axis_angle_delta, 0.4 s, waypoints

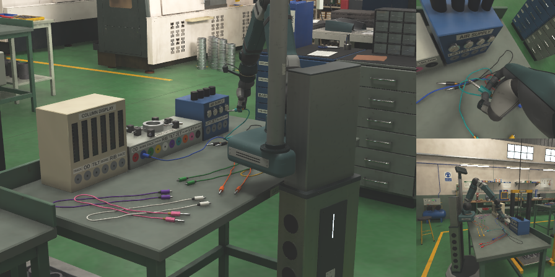R 472 -175 136, -18 39 -90, 60 -69 -41, 0, tips 18 40 104, 18 60 107, 7 45 62. Base. Camera -1358 1534 767, 73 -62 -28, -65 -76 0

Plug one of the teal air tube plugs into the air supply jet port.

position: 5.3 -1.2 -6.4; rotation: 0.13 -0.41 -0.90 26.3; thumb: 0.2 1.9 -1.3; index: 0.5 -2.1 -1.3; middle: 0.0 0.0 0.0
base: 0.0 0.0 0.0
